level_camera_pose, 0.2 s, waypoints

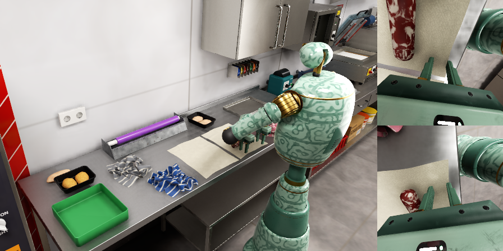R 501 1076 1769, -1 100 0, 68 1 -74, 31. L 375 1076 1659, 1 100 -1, 67 -1 -74, 31. Base. Camera 1105, 1 48 88, 100 -3 0
R625769692499600500568501426031 L594769665501600499567499426031 B500500500

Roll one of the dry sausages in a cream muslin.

hold
